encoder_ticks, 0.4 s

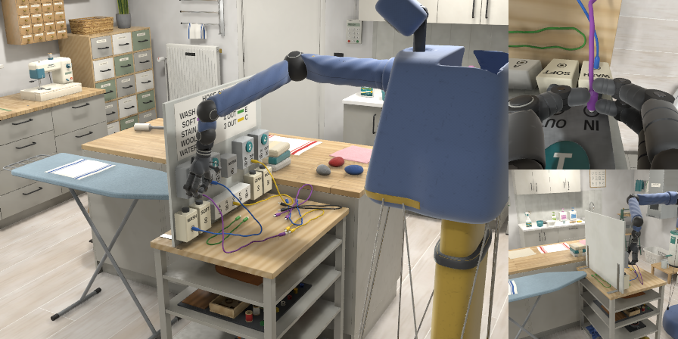R joints 93 9 -111 77 -66 -4 68, 906 63 230, 21 0 -98, 0 100 0, 4, tips 0 -16 158, 15 8 162, -15 14 160. Torso joints 897. Base. Camera -515 1993 1134, 49 -81 -32, -86 -51 -2
3105,2154,790,2919,1292,2003,2822,4,0,-16,158,15,8,162,-15,14,160,897,0,0,2048

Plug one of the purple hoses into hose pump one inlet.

3103,2148,790,2897,1293,2012,2809,0,0,6,144,15,-12,148,-15,-4,149,897,0,0,2048
